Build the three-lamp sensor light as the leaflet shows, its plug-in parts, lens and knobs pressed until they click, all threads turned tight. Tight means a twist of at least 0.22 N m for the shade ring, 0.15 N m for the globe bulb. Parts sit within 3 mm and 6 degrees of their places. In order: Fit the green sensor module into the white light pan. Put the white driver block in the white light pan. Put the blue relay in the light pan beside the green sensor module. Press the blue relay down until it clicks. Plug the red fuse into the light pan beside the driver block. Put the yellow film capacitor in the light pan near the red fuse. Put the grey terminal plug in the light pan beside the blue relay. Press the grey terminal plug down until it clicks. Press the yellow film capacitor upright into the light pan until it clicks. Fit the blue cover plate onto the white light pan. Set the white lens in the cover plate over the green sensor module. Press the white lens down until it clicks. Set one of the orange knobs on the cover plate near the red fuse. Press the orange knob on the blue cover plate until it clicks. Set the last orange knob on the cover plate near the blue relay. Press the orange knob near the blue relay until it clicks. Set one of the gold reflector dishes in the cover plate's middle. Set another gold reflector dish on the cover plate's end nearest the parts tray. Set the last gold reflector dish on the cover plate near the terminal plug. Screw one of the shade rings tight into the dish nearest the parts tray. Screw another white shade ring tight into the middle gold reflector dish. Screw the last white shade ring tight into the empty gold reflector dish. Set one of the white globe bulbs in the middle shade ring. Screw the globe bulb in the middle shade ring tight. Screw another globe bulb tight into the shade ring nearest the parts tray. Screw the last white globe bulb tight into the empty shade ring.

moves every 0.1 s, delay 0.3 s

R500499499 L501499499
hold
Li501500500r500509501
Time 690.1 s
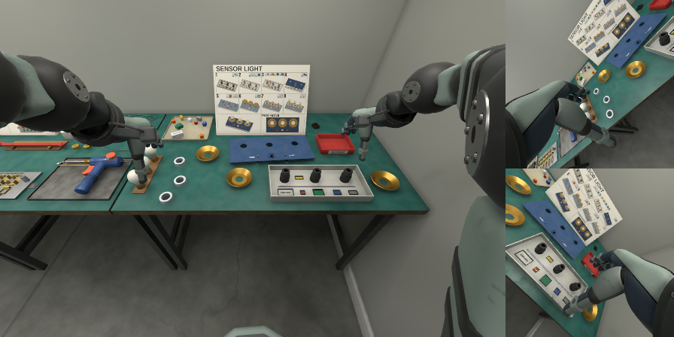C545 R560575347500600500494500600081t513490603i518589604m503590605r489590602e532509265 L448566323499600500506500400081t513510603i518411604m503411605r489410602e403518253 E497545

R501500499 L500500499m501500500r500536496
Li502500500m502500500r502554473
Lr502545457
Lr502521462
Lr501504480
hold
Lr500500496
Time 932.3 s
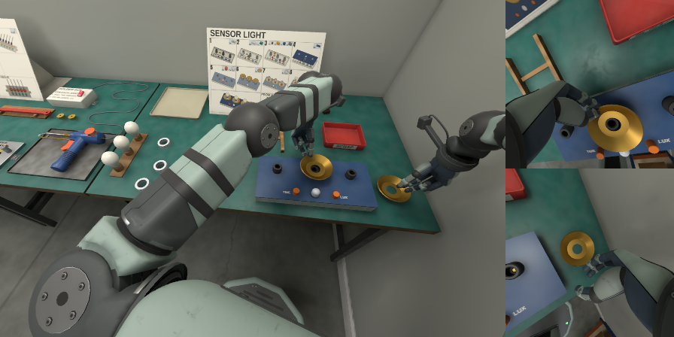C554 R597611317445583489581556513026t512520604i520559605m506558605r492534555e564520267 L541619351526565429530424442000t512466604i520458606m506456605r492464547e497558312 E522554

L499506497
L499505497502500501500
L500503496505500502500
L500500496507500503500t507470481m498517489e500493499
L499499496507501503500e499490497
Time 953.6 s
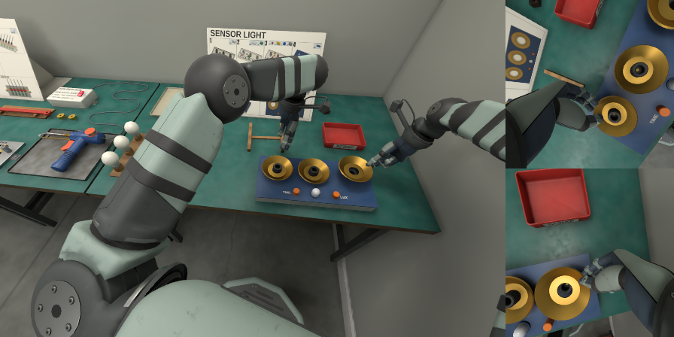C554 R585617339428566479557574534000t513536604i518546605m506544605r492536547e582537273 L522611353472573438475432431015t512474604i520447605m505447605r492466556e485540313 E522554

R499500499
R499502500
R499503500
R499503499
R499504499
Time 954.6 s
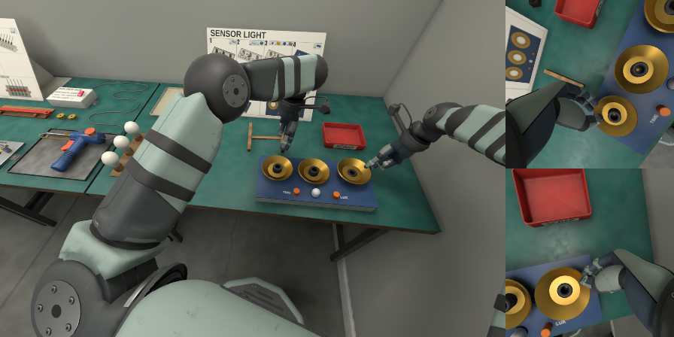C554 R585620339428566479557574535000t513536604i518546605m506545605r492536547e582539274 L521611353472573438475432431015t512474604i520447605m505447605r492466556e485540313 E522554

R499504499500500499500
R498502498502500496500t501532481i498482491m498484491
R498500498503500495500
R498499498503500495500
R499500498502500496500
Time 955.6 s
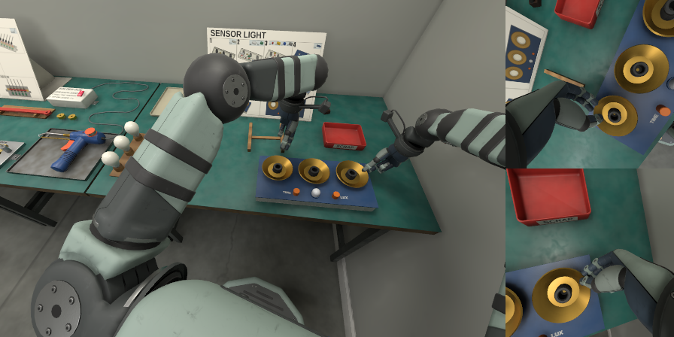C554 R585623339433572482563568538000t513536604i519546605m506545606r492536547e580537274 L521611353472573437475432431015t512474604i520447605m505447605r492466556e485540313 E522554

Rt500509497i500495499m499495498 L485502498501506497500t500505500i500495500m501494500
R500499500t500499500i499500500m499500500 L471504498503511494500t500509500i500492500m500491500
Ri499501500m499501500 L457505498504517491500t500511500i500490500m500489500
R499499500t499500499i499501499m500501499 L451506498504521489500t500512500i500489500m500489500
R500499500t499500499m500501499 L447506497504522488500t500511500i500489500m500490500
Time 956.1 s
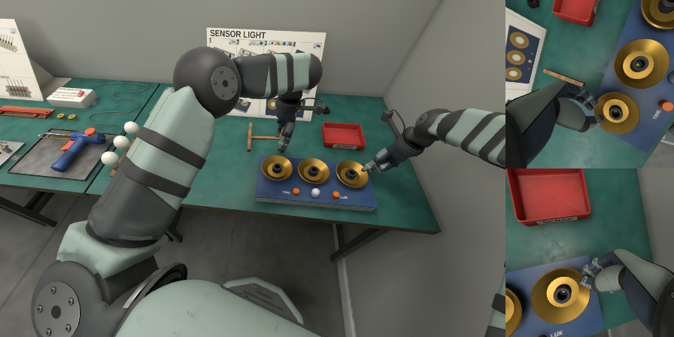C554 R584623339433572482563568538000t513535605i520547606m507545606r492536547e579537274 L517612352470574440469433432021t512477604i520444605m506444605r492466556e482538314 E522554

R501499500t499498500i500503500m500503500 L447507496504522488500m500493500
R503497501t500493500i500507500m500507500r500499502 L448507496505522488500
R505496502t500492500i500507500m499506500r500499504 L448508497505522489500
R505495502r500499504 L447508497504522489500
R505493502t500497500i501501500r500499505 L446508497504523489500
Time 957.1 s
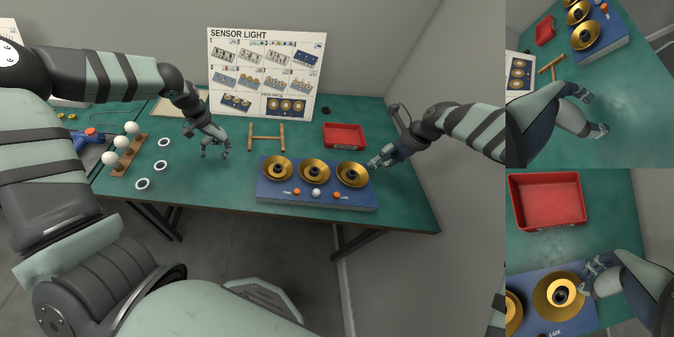C554 R587619341433572482563568538016t512525604i520554605m505553605r492534553e581537274 L464621351473594478408468476052t512493605i520428605m505428605r492466556e419533310 E522554

L447507498505523489500
L449507498505522490500
L452507498504521490500
L459506497504518492500
L467504497503514494500
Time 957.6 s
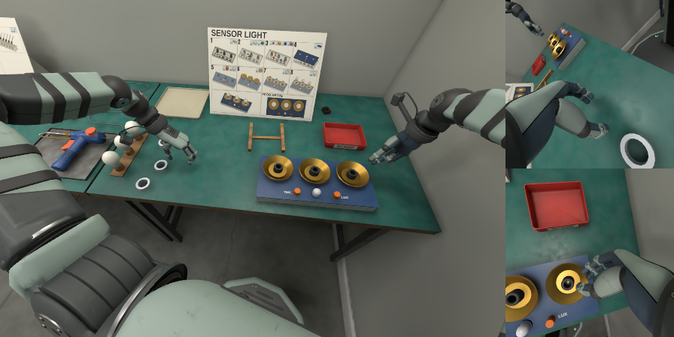C554 R585611340433572482563568538015t512525604i520553605m505553605r492534555e579531271 L437626351489599494402490514052t512493605i520428605m505428605r492466556e403540302 E522554

R501499498 L482502498502508497500
L495500499
hold
hold
hold
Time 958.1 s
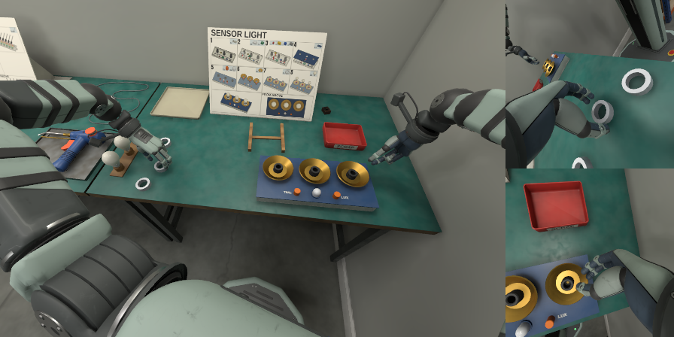C554 R585611339433572482563568538015t512525604i520553605m505553605r492534556e579531271 L421628351500600500407500537052t512493605i520428605m505428605r492466556e402542303 E522554

hold
hold
R501500500 L502499498
hold
R501499499
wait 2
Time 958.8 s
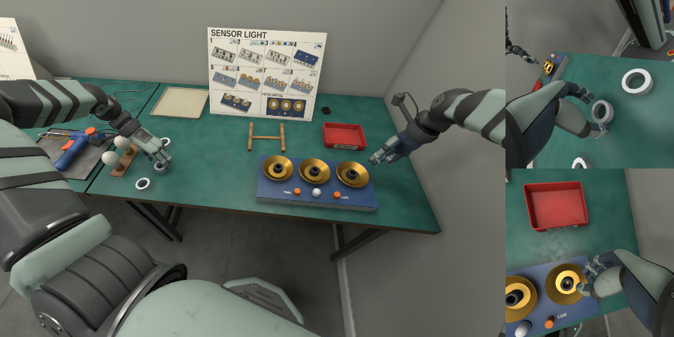C554 R585611340433572482563568538015t512525604i520553605m505553605r492534556e579532271 L421628351500600500407500537052t512493605i520428605m505428605r492466556e402542303 E522554

L501507499
L501514498
L501511498
L501503499500500499500
hold
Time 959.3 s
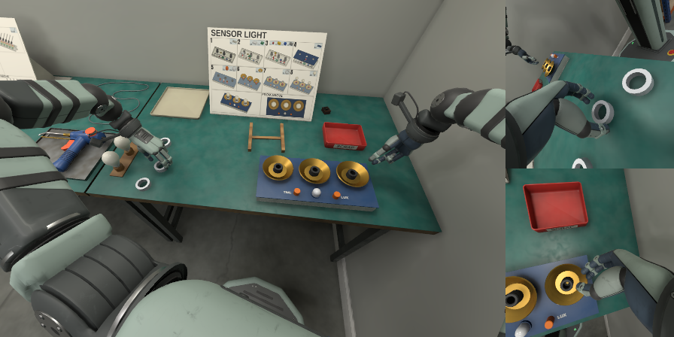C554 R585611340433572482563568538015t512525604i520553605m505553605r492534556e579532272 L421629351500600500407500537052t512493605i520428605m505428605r492466556e402542303 E522554

hold
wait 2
Lt500496500i500504500m500504500
Lt500494500i500505500m500505500
Li500505500m500505500
Lt500495500i500505500m500505500
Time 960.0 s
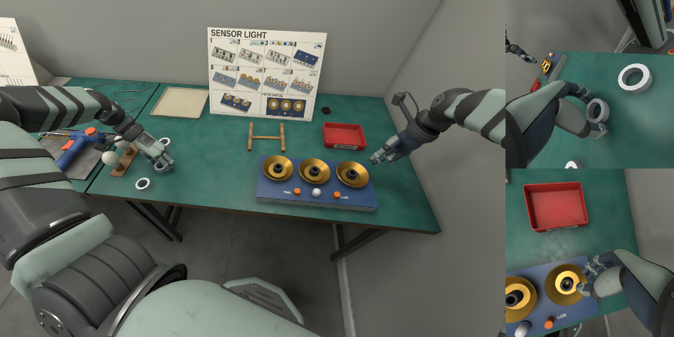C554 R585611340433572482563568538015t512525604i520553605m505553605r492534556e579532271 L421633350501600500407501537052t512493605i520428605m505428605r492466556e402544304 E522554

Lt500496500i500505500m500505500
Lt500496500i500505500m500505500
Lt500501500i500502500m500505500
Lt500498500m500501500
Lt501492499i499503500m500502499r500500499
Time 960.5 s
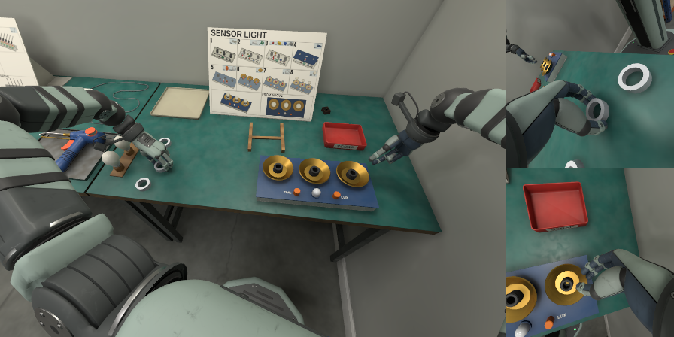C554 R585611340433572482563568538015t512525604i520553605m505553605r492534556e579532271 L421633350501600500407501537038t512486605i520435605m505436605r492466556e402544304 E522554

Lt501486498i499505499m500504498r500500497
L503492498t501486498i499506499m500505498
L508479498500498500500t501486497i499508498m500507498
L522474497500495500500i499508499r500500498
L540480495500493500500r500500498
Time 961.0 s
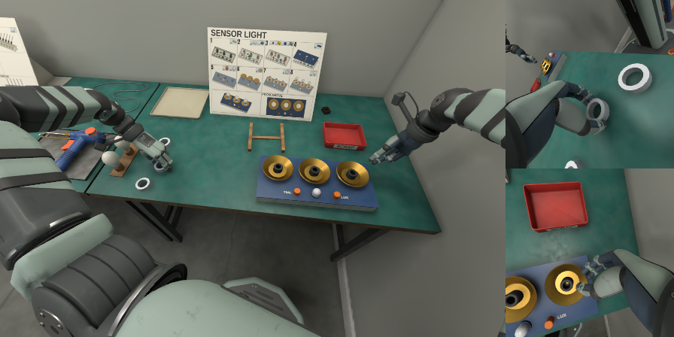C554 R585611340433572482563568538015t512525604i520553605m505553605r492534556e579532271 L422632350501600500407501537035t513485605i520437605m505438605r492466554e402544304 E522554

L551488494500492500500r500500498e494503495
L555491494500492500500e495506499
L555491495500492500500r500500498e499505503
L555490494500492500500
L556490493500492499500
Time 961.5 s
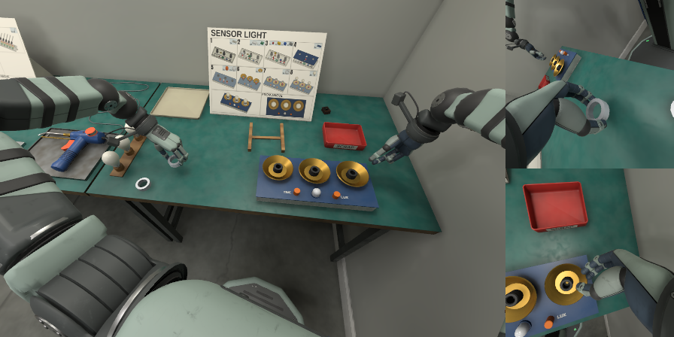C554 R585611340433572482563568538015t512525604i520553605m505553605r492534556e579532272 L439623349500600500404500527035t513485604i520437605m505438605r492466551e400541300 E522554

L556490494500492499500r500499498
L556491494500492499500
L556491494500492499500
L555491494500492499500
L556490494500492500500t500487498r499499499
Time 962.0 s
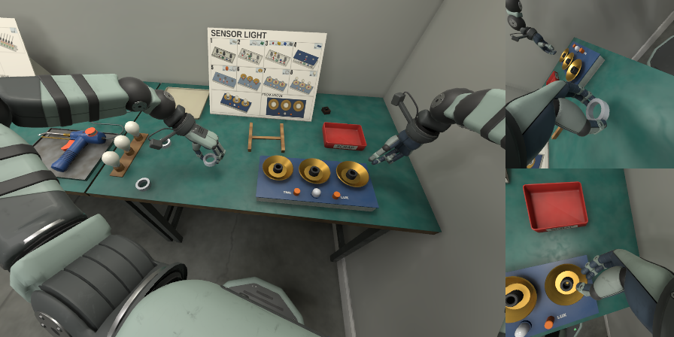C554 R585611340433572482563568538015t512525604i520553605m505553605r492534556e579532272 L468619347500600500401500513035t513485604i520437605m505438605r492466548e402541303 E522554

L556490493500492500500
L557491494500492499500
L554492494500492499500e538494515
L551493494501492499500e538495513
L539500495501493500500e532499511
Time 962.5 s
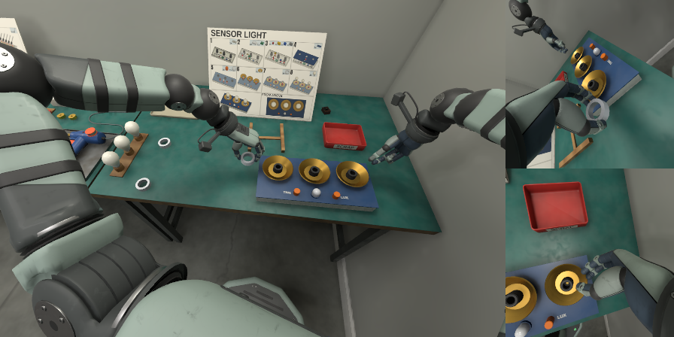C554 R585611340433572482563568538015t512525604i520553605m505553605r492534556e579532271 L497615344500600500400500498035t512485604i520437605m505438605r491464547e417535311 E522554

L523512497500495500500e522505510
L508516499500497499500
L501509499
hold
L499499499
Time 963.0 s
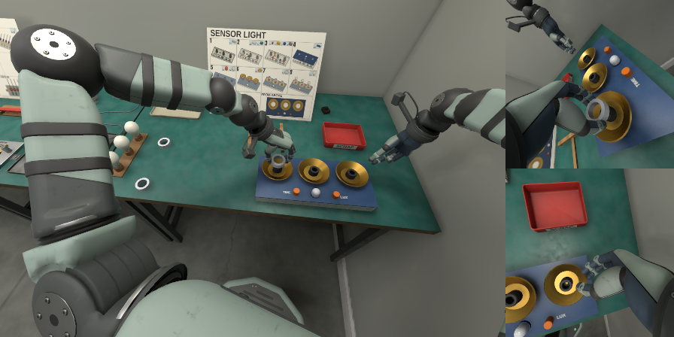C554 R585611340433572482563568538015t512525604i520553605m505553605r492534556e578531271 L517616342500600500401500487035t512485604i520438605m505438605r491464547e434533318 E522554

hold
hold
R500500499 Lt502486498
L499500500
hold
hold
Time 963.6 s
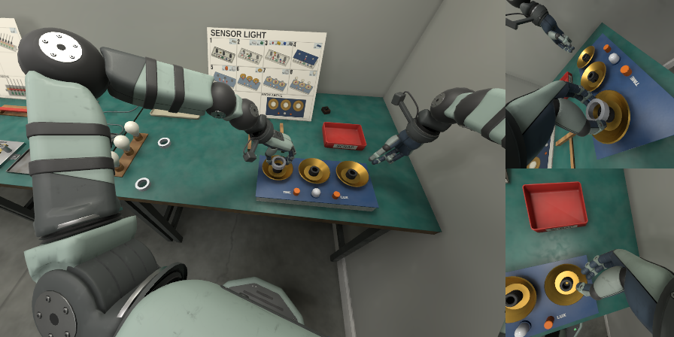C554 R585611340433572482563568538015t512525604i520553605m505553605r492534556e579531271 L517617342501600500401501486035t512485604i520438605m505438605r491464547e434535318 E522554

hold
L500502498
L500504497
L500505497499500501500
L500504498
L500504499500500500500
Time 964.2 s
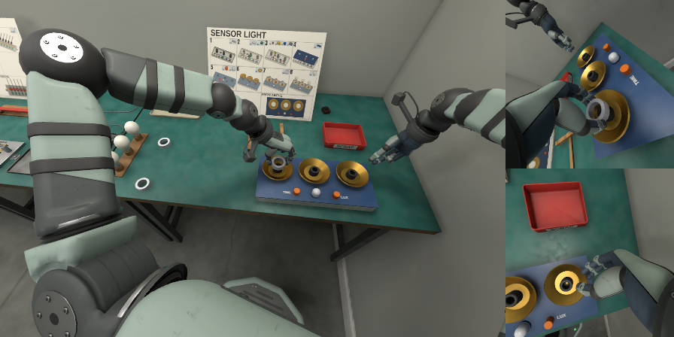C554 R585611340433572482563568538015t512525604i520553605m505553605r492534556e579532271 L517618342501600500401501486035t512485605i520437605m505438605r491464547e434535319 E522554

L500504499
L500505499
L500504499
L500504499
L500503499
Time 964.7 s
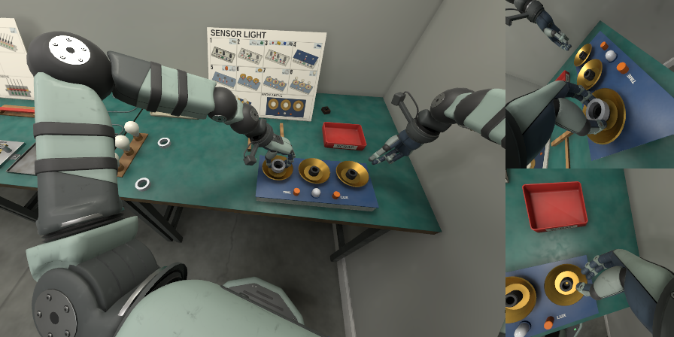C554 R585611340433572482563568538015t512525604i520553605m505553605r492534556e579532271 L517621342500600499401500486035t512485605i520437605m505438605r491464547e435536319 E522554

L499503499
hold
L500503499
hold
Lm499505499
L499502499
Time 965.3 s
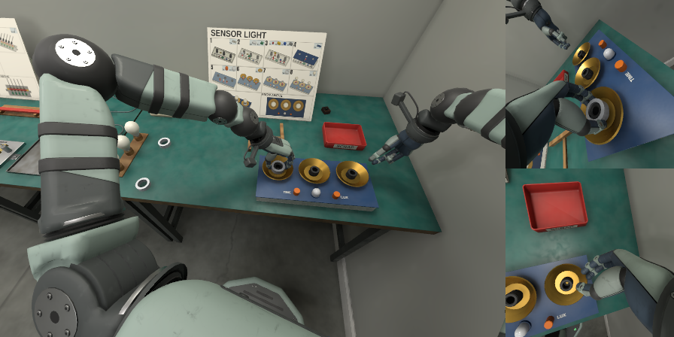C554 R585611340433572482563568538015t512525604i520553605m505553605r492534556e579532272 L517623342500600500401500486035t512485605i520438605m505438605r491464547e436537320 E522554

Lt501489498i500505499m500504499
L499501499t500496500i500502500m500501500
Lt500501500i500499500m501500500
L499500499m500499500
L500499499500500499500t500501500i500499500
L500497499501500493500t500501500i500499500m500499500
L501495499503500486500t500503500i500497500m500497500
L500494499503500482500t500504500i500495500m500495500r500501502
L501494501503499482500t501502500r501502505
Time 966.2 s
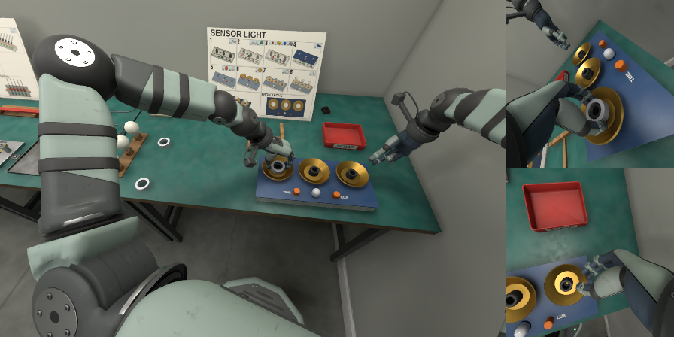C554 R585611340433572482563568538015t512525604i520553605m505553605r492534556e579532271 L517622342502600500401502486039t512488605i520436605m505437605r491464547e435537320 E522554

L504496508502499489500m500497500r501502507
L508499515501500496500
L516499515t500497500r500500504
L522500509t500494500
L524500499t501493500
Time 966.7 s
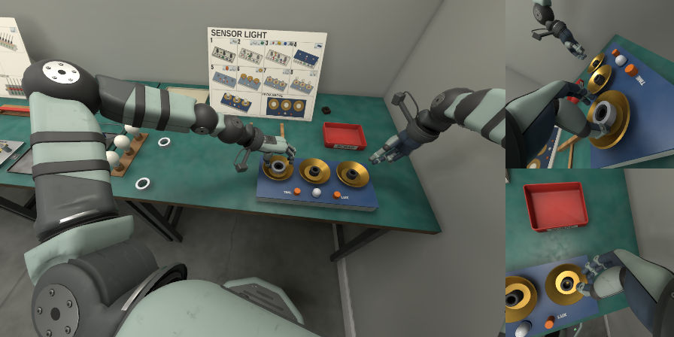C554 R585611340433572482563568538015t512525604i520553605m505553605r492534556e579532271 L520620344527596504405527486051t513495605i520431605m505432605r492466552e425545321 E522554

L522499489t502492500
L515499480t504493500
L506500475499500500500t506495500
L495500476t506500500
L486501480t506503500
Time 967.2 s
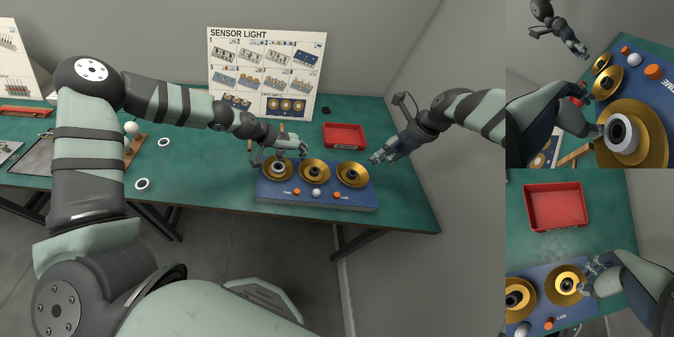C554 R585611339433572482563568538015t512525604i520553605m505553605r492534556e579531271 L529620346527596504405527487045t508489604i520431605m505432605r492466555e433545323 E522554

L479501489t503505500e480504496
L476501498t501507501
L478501509t498508501
L483501517t495509501
L494500522t493507500
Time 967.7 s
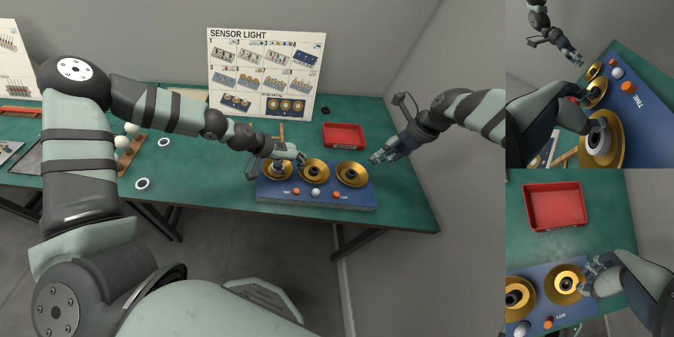C554 R585611340433572482563568538015t512525604i520553605m505553605r492534556e579532272 L524620338527596504405528486039t518483604i520431605m505432605r492466555e429545322 E522554

L504500523t491503500
L515500518t492499500
L522499510t494495500
L524499499t497495500
L521499490t500494500
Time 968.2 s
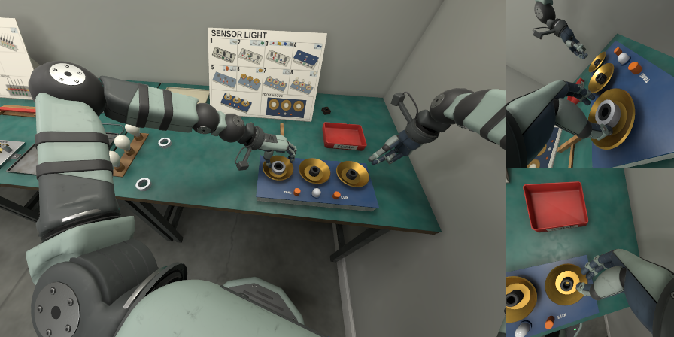C554 R585611340433572482563568538015t512525604i520553605m505553605r492534556e579532272 L521621346527596503405527486053t513497604i520431605m505432605r492466555e426546321 E522554

L514499482t503495500
L506499477t505496500
L495500476t507499500
L485501480t508502501
L478501488t507505501
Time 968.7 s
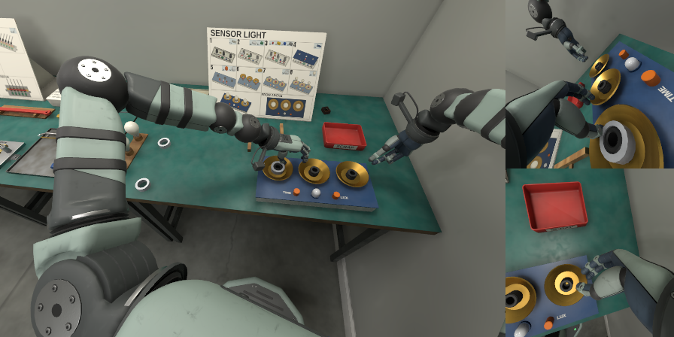C554 R585611339433572482563568538015t512525604i520553605m505553605r492534556e579531271 L530621344527596504405527487044t506488604i520431605m505432605r492466555e434546324 E522554

L475502498t504508501
L476502509t500510501e480507496
L482502518t497511501
L492502523t494509500
L503500523t491504500
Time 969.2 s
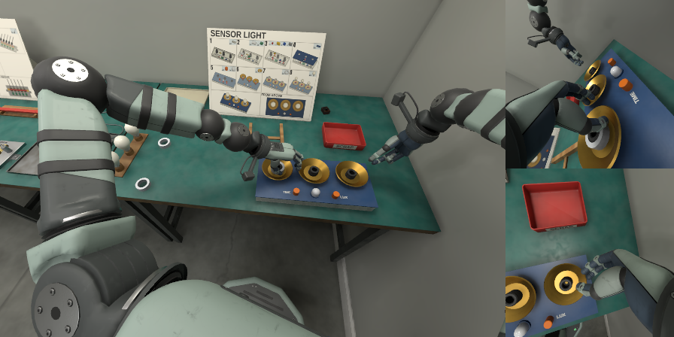C554 R585611340433572482563568538015t512525604i520553605m505553605r492534556e579532272 L522621338527596504405528487041t519485604i520431605m505432605r492466555e427545322 E522554

L514500517t491499500
L521499510t493495500
L523499499t497493500
L520499490t500492500
L513499482t503492500
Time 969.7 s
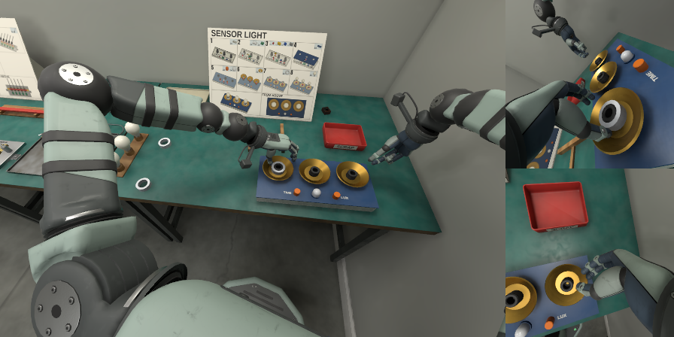C554 R585611340433572482563568538015t512525604i520553605m505553605r492534556e579532271 L523622348527596503405527486055t511499604i520431605m505432605r492466555e428547322 E522554

L506499476t506494500
L495500475t508498500
L485501480t509502501
L478502489t507505501
L476502497t505508501
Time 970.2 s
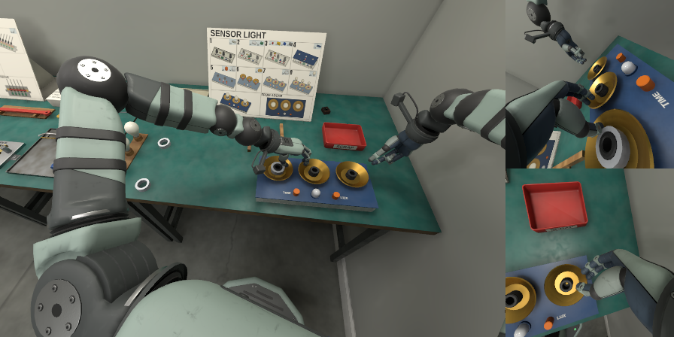C554 R585611339433572482563568538015t512525604i520553605m505553605r492534556e579531271 L530621341527596504405527487041t507485603i520431605m505432605r492466555e434546324 E522554

L482502501t501510501
Lt497510501
Lt496509500
Lt495506500
L499499501t494503500
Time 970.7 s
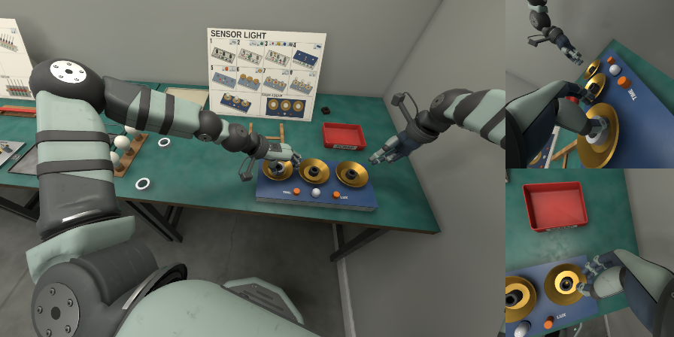C554 R585611340433572482563568538015t512525604i520553605m505553605r492534556e579532272 L522622338527596504405527486044t518488604i520431605m505432605r492466555e426545322 E522554

L494499508t495501500
L491499515t495499500
L495499520t495497500e499506502
L504499521t495495500
L514500516t497494500
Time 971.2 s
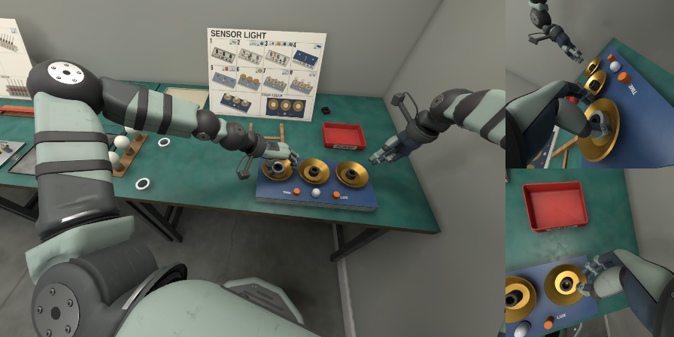C554 R585611340433572482563568538015t512525604i520553605m505553605r492534556e579532272 L520622340527596503405527486052t515496605i520431605m505432605r492466555e425546321 E522554

L521500508t499494500
L523499498t501494500
L521499489
L513499482t504496500
L506499477t505498500
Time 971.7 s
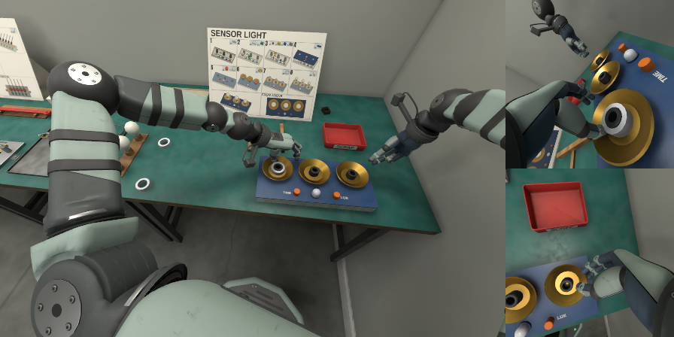C554 R585611340433572482563568538015t512525604i520553605m505553605r492534556e579532271 L525622348527596503405527486048t509492604i520431605m505432605r492466555e430547323 E522554

L495500477t506501500
L485500480t506504500
L478501489t504506500
L475502498t503508501
L477502509t500510501
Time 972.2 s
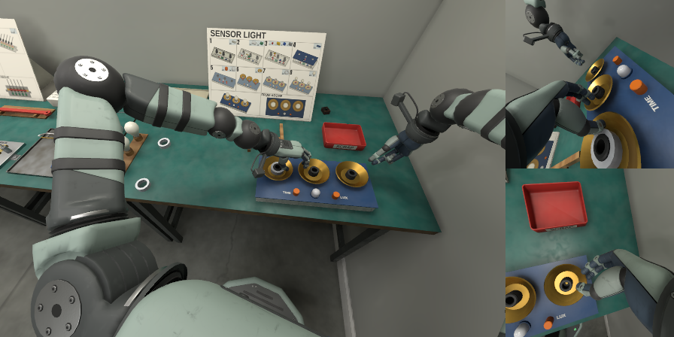C554 R585611340433572482563568538015t512525604i520553605m505553605r492534556e578532271 L529621339527596504405527487039t512483604i520431605m505432605r492466555e433546324 E522554

L482501517t496510501
L493501523t493509500e498507502
L501500521t491504500
L498499505t491498500
L492498488500500501500t493495500
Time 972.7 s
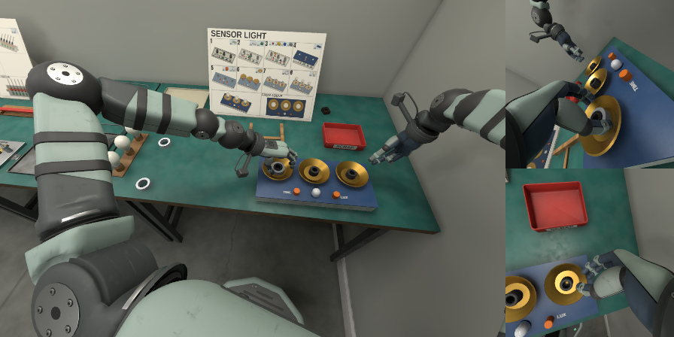C554 R585611340433572482563568538015t512525604i520553605m505553605r492534556e579532272 L520622342527596503405527486050t520494605i520431605m505432605r492466555e425546321 E522554

L492499486500500508500t498495500
L498502493499500515500t502495500
L503504498498500518500
L504505500497500517500
L502502500498500511500
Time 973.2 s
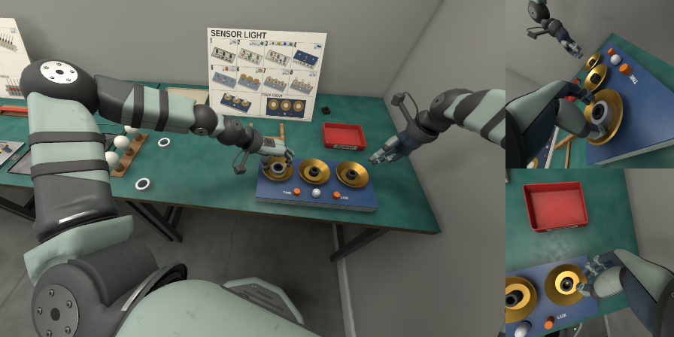C554 R585611340433572482563568538015t512525604i520553605m505553605r492534556e579532271 L517622342520598503403520486048t510492604i520431605m505432605r492466555e424545320 E522554

hold
hold
hold
hold
Lt500499500i500502500m500502500
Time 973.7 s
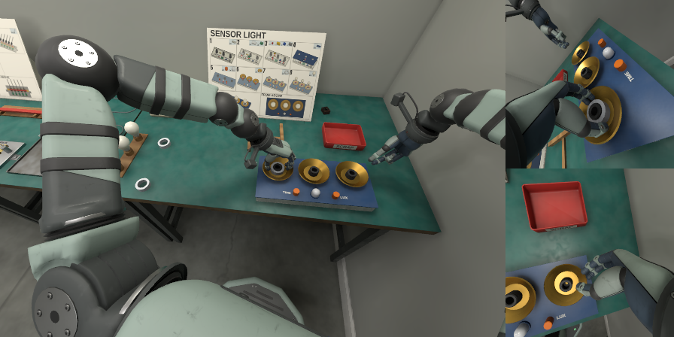C554 R585611340433572482563568538015t512525604i520553605m505553605r492534556e579532271 L517624342500600500401500486046t512490604i520431605m505432605r492466555e436537320 E522554

Lt500495500i500505500m500505500
hold
Lt500495500i500505500m500505500
Lt500501500i500505500m500505500
Li500501500m500502500
Lt501491499i499504499m500503499
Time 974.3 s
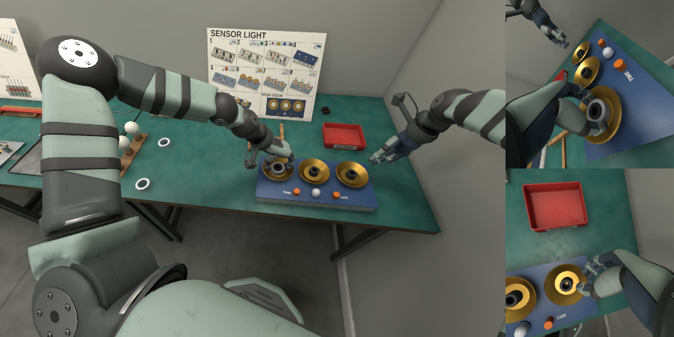C554 R585611340433572482563568538015t512525604i520553605m505553605r492534556e579532271 L517624342500600500401500486039t512487604i520435605m505436605r492466555e436538320 E522554

Lt502480496i499508498m500506498r500500498
L499500499500502500500t502474494i499512497m500511496
L500499499500509500500t502476494r500500497
L500499499500516500500t502476494i499514497m500512496
L500499499501521500500r500500498
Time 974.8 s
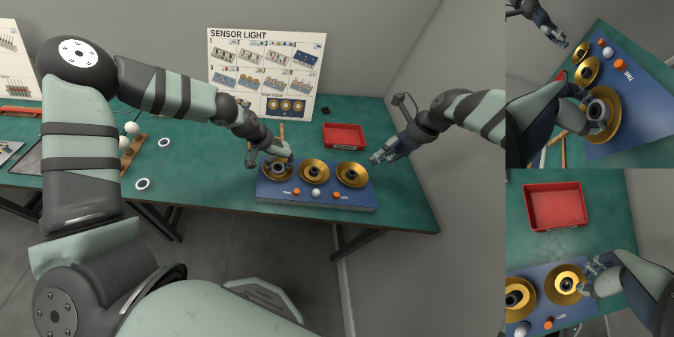C554 R585611340433572482563568538015t512525604i520553605m505553605r492534556e579532271 L517624342500600500401500486035t513485604i520437605m505438605r492466554e436538320 E522554

L500499498501522500500i498514497r500500498
L500499498500522500500
L500499499500521500500r500500498
L500499499500521500500
L499499499500521500500r500499498
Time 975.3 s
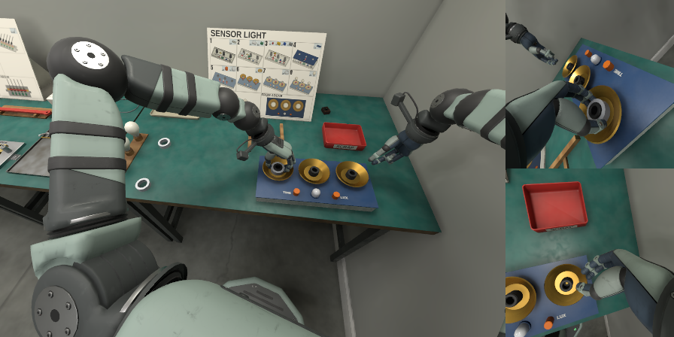C554 R585611340433572482563568538015t512525604i520553605m505553605r492534556e579532271 L517624342500600500402500518034t513485604i520438605m506439605r492466551e438538321 E522554

L499500499500521500500
L499500499501521500500
L499499499501522500500r500499499
L499499499500522500500
L499500499500521500500
